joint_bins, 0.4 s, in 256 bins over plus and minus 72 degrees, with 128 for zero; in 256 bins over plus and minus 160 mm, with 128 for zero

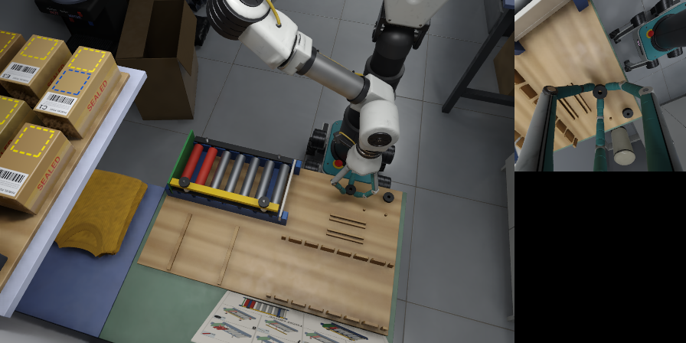R joints 94 25 -126 120 74 -59 -23, 441 -34 842, 1 0 -100, -52 85 0, 23, tips 0 -18 198, 16 8 198, -16 9 199. Torso joints 429. Base. Camera 952 -140 1765, -47 -15 -87, -27 96 -2

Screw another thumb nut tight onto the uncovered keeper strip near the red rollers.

129 158 129 141 123 121 85 12 128 128 128 127 128 128 129 127 128 130 128 128 128
